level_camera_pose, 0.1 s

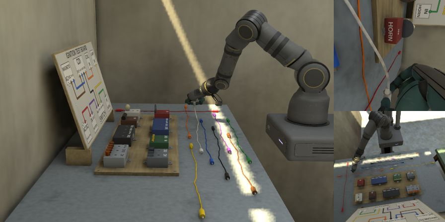R 127 409 1673, 1 68 73, -100 -1 3, 3, tips 15 28 90, 15 49 92, 5 37 53. Base. Camera 470, 0 26 97, 100 -1 0
R532602668501568573400499503003t500500500i500500500m500500500 B500500500

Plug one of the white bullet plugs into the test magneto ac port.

R528588659501578562401492511000t502515492i503486491
